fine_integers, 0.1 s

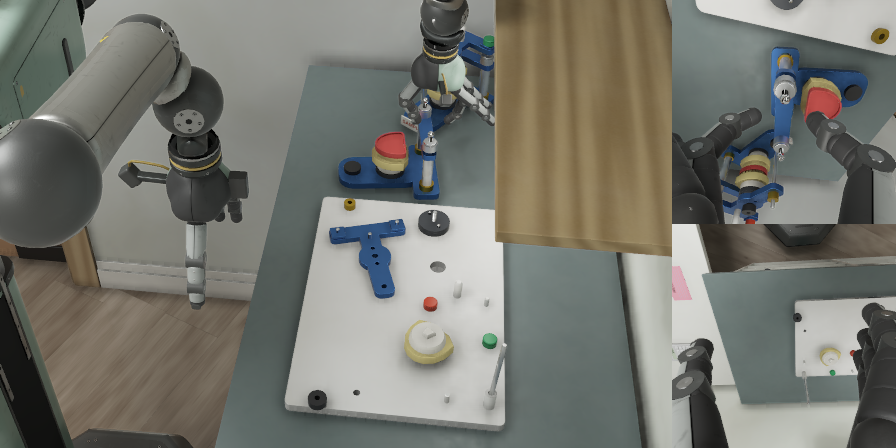R 351 -134 379, 0 0 -100, 0 100 0, 126, tips 0 -75 145, 23 74 147, 0 74 147, -23 74 147. L 639 414 190, -1 11 -99, -100 -9 0, 40, tips 0 30 145, 23 -103 129, 0 -28 147, -23 -98 133. Base. Camera 585 -939 1223, -6 72 -70, 100 9 0
35097,-13446,37872,-10,-31393,9,12610,0,-7531,14509,2303,7363,14674,0,7363,14674,-2303,7363,14674,63901,41392,18980,-22628,20702,1226,3973,0,2955,14472,2303,-10284,12885,0,-2788,14655,-2303,-9840,13285,0,0,0

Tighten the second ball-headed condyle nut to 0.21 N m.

35075,-13424,37855,-9,-31401,6,12610,0,-7528,14510,2303,7361,14675,0,7361,14675,-2303,7361,14675,63851,41384,16851,-26298,16598,704,4066,0,3055,14457,2303,-10279,12889,0,-2837,14648,-2303,-10241,12897,2,6,-4
